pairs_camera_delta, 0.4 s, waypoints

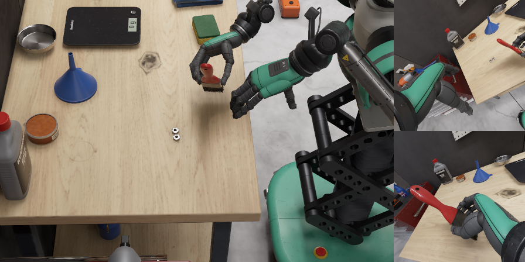R 37 -131 1655, -12 97 -19, -99 -10 9, 45, tips 15 17 124, 21 77 125, 4 77 125, -13 77 122, -28 73 109. L 139 -55 1356, -3 65 76, 100 -1 4, 96, tips 15 12 123, 21 -106 124, 4 -106 125, -13 -107 122, -28 -104 102. Camera 1271, 3 -65 -76

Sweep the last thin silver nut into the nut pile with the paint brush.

R: position x=+17 y=-22 z=+29 rotation rx=+8.4 ry=+10.5 rz=+10.3 grip=-15 thumb thumb_x=+2 thumb_y=+32 thumb_z=-9 index index_x=-1 index_y=-18 index_z=-4 middle middle_x=+0 middle_y=-10 middle_z=-2 ring ring_x=+0 ring_y=-4 ring_z=-1 little little_x=+0 little_y=+0 little_z=+0 | L: position x=+0 y=+0 z=+0
